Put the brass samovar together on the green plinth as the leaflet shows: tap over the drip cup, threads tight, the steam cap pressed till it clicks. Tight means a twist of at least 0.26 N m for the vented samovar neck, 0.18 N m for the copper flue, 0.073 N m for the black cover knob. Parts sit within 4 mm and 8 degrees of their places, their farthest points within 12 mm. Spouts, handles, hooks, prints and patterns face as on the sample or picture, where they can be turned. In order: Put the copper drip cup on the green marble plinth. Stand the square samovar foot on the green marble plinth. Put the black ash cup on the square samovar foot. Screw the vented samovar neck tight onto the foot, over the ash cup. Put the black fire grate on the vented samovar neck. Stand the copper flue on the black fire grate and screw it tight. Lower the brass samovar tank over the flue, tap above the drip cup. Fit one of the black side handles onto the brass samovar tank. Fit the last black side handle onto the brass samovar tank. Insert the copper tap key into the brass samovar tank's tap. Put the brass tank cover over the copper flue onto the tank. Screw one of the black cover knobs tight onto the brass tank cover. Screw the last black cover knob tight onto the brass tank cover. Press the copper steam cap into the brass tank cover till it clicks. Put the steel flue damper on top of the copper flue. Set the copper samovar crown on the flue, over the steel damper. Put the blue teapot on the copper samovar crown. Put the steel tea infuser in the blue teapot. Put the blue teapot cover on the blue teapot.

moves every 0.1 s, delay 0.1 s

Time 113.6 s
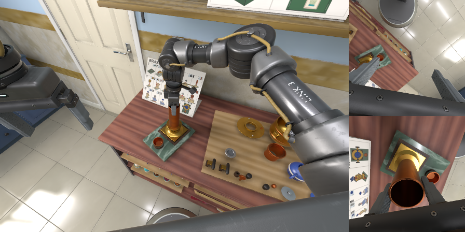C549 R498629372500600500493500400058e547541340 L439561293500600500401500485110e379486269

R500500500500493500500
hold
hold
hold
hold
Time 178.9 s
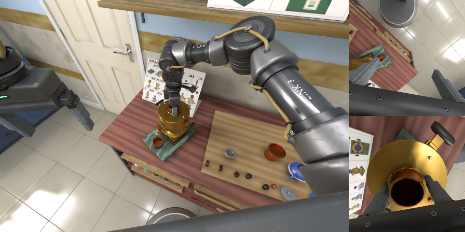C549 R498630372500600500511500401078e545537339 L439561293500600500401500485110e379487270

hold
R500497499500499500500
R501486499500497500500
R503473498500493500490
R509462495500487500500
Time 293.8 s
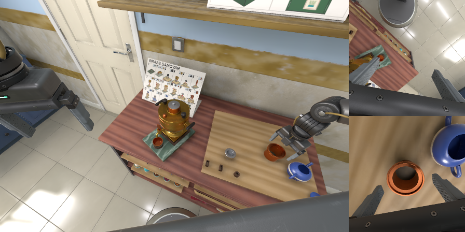C549 R632661334500600500536500407101e650555288 L439561293500600500401500485110e379487270

R498517503
R498521502
R499517502
R500510500
hold
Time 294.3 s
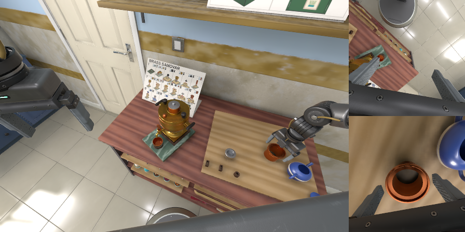C549 R631668335500600500537500407101e648557291 L439561293500600500401500485110e379487270

hold
R500499500500500500472
hold
hold
hold
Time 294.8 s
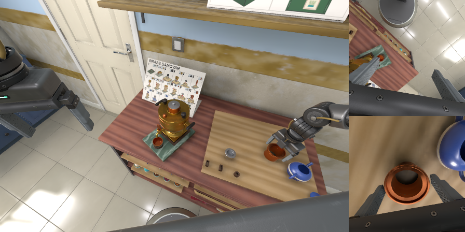C549 R631668335500600500537500407087e647558292 L439561293500600500401500485110e379487270

hold
hold
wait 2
R497493501
R492485502
R479475505
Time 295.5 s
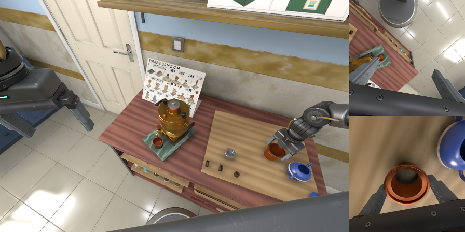C549 R631667335500600500537500407084e647558292 L439561293500600500401500485110e379487270

R465470506500499500500
R454466509
R450465511e489486520
R448466512e485485526
R448466512500499501500e481484528
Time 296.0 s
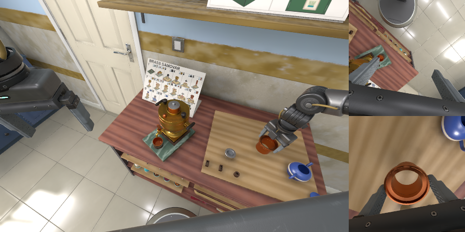C549 R613653339500600500538500407084e646554296 L439562293500600500401500485110e379487270

R448467512e478486530
R448466512500499500500e477483531
R448466513500499500500e472482533
R448466513e468480533
R447467514e464472533
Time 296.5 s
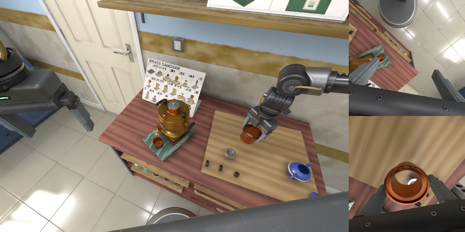C549 R588636344500600500539500408084e635546310 L439562293500600500401500485110e379487270

R448468513499499500500e460469532
R448468514e457465529
R447468515500499500500e455467526
R447469515e455472523
R447469516e455477520
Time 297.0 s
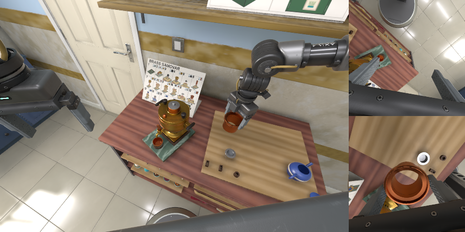C549 R566623350500600500540500408084e615531324 L439562293500600500401500485110e379487270

R447469516500499501500e452475517
R447470517e449470513
R446471517e447473511
R446473518500499500500e446480510
R445475518e446486508
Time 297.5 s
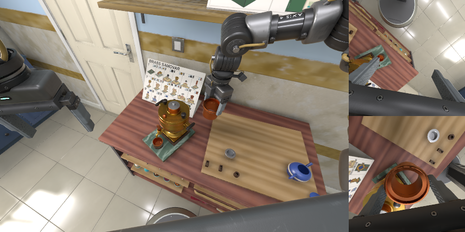C549 R537608358500600500541500409084e592519332 L439562293500600500401500485110e379487270

R445477520501499500500e444488506
R444481520e440491504
R444486520e437490499
R447495519500499500500e439496497
R453502518e445504497
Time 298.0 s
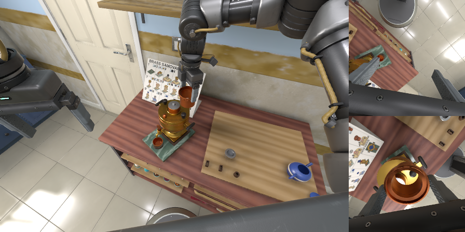C549 R513599366500600500542500409084e564513334 L439562293500600500401500485110e379487270

R466507513
R479508508
R492506503
R498502501
hold
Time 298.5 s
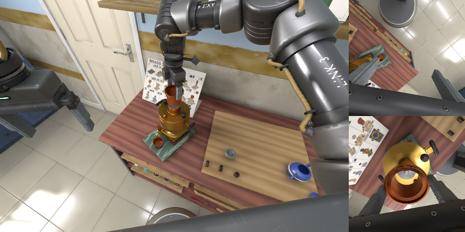C549 R498601372500600500543499410084e545516333 L439562293500600500401500485110e379487270

hold
hold
hold
hold
R501502500
